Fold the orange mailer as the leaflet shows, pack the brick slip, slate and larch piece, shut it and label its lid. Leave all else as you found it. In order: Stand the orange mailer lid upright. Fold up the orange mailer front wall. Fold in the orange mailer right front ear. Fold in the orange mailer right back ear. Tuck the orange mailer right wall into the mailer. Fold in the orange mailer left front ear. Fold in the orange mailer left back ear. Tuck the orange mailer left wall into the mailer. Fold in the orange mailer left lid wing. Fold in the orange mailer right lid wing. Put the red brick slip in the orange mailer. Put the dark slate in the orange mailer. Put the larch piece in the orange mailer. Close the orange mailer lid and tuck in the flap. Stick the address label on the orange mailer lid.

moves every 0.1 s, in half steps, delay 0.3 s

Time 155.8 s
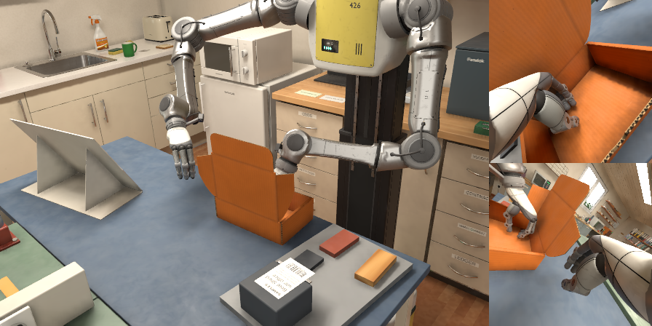C527 R447657545507596472522471407024t515530635i525571635m506571636r489572631e444570656 L506685522504600502584495553021t515469634i525431635m507431635r489430632e614637525

R533504548485494495500 L508518503i501498501m500499501r500499499
R531506548483492495500 Li501498501r500498499
R531506531481492495500 Li501498501
R536508514481492493500i500498500 Lm500499501
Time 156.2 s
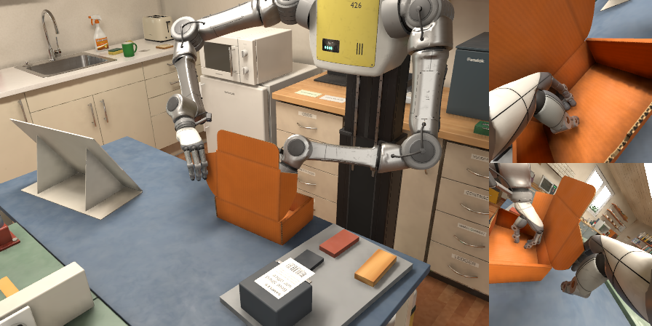C527 R458657546509594468526467409032t515527635i525575635m506575636r489575631e445575660 L506685522502600501584498554021t515468634i524432635m507431635r489432631e614638526

R539508506479492493500 Li501497501r499495501
R538506504479494493500i500499500e530560529 Lr499494501
R537506496479498493500
R539504484479500493500i501501500 Li501496502r499493501
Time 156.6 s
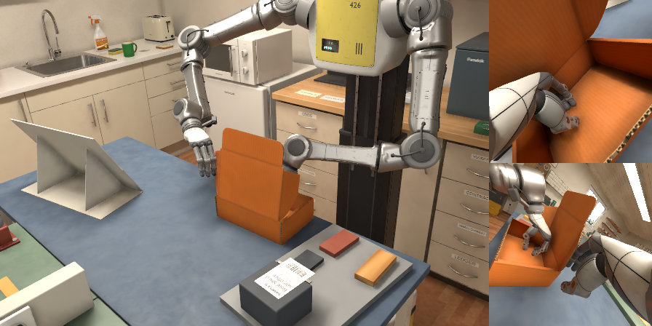C527 R463658550514590458529456415032t515527635i524574635m506575636r489575631e448582667 L506685522502600501584498554021t515468634i524432635m507431635r489433630e614638526

R540504478479502493500 Lm500499501
R540502476479506493500i501503500 Lr499493502
R540504476483510495500
R540502476486512498500i501503500 Li502495502
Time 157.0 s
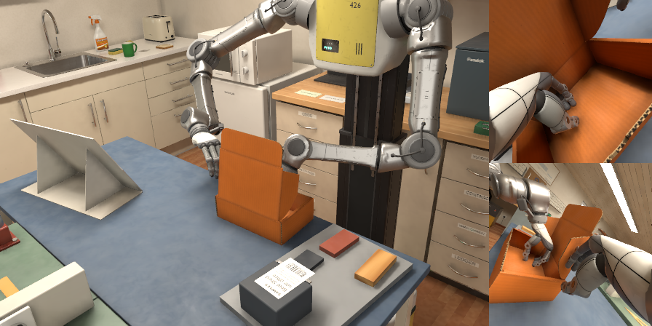C527 R472659548520580444526440424031t515527635i524572635m506575636r489575631e457598673 L506685522501600501584498554020t515468634i524432635m507431635r489431631e614638526

R542502476486514498500i500501500 Lm500498501
R541502474488514498500i500499500m501503500 Li502494501r499498500
R529502470492516499500 Li502493502r499499500
R520500467498518500500m501504501 Lr500500499
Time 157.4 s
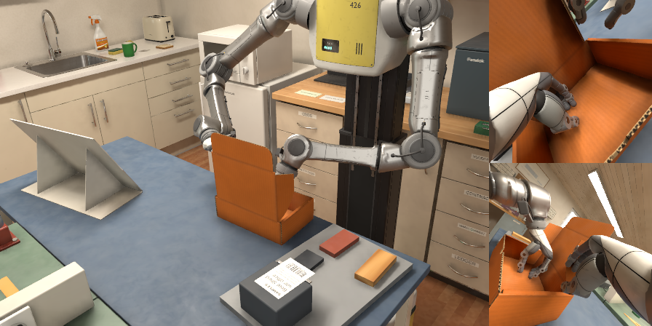C527 R480659543518573434518431430032t515527635i525576635m506573635r489575631e469614675 L506685522501600501584498554020t515469634i525433635m507431635r488427632e614638526

R515500468500518500500 Lr500501499
R513498472500516502500 Li501493502r500501499
R499498496500504502500m500499500r500503501 Li501492502r500501500
R482498521500490500500 Lr500501500
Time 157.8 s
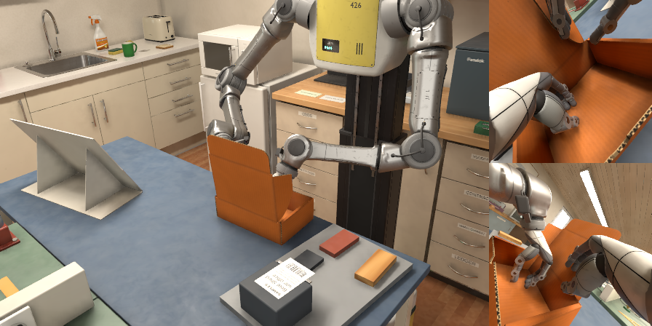C527 R484659536510571430510429430033t515527635i525574635m507576636r489573630e482627673 L506685522501600501584498554021t515469634i525432635m507431635r488428631e614638526

R470498536500484500500 Li501492502r501502500
R466498537502484500500r500503501
R458496536510488502500m499500500r500501500 Li501491502
R450494534516490503500r500499500
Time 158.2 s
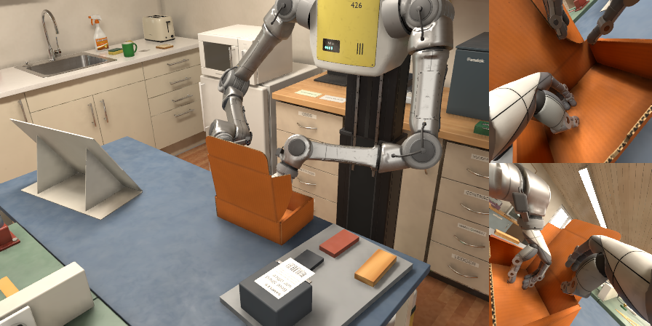C527 R482659539512571430512429431032t515527635i525574635m507575636r489576631e478623675 L506685522501600501584498553021t515469634i525432635m506431635r488429631e614638526

R446492534519492505500 Li501490502
R448490534521494506500t500499500i500501501m500501500r500499500 Lm500498501
R469484540520508503500t499496500i500505501m500504500r500504500 Li501489502m500497502
R493474545516522501500t499495500i500506500m500505500r500505500
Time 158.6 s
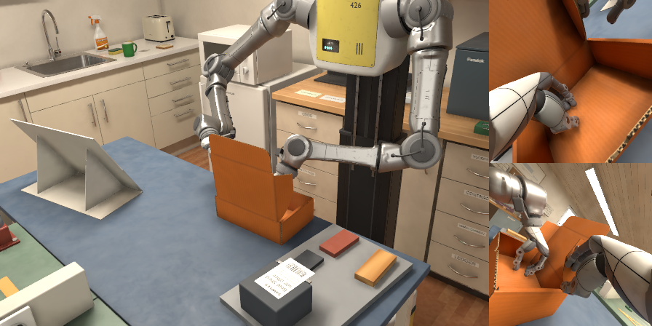C527 R472658547515577438519436425032t515527635i525574635m506575635r489576631e464607677 L506685522502600501584498553021t515469634i525432635m506431635r489430631e614638526

R508470550514530500500 Lt500499500
R508468548512532502500 Li501489503
R506470548512532502500 Li501489503
R505472543512530502500
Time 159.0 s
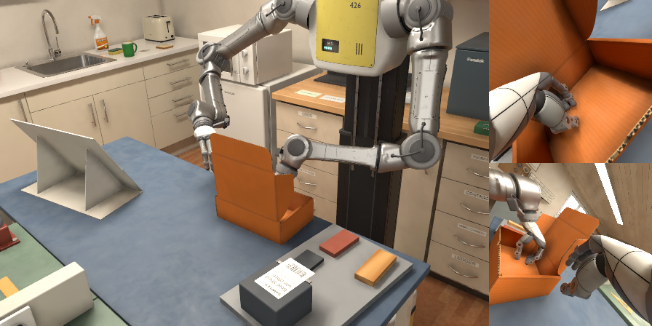C527 R468654557508584447510446416041t514522635i525580635m506580636r489580632e465602687 L506685522502600501585498553021t515468634i525432635m506430635r489430631e614638526

R504482527508520503500
Li502488502
hold
hold
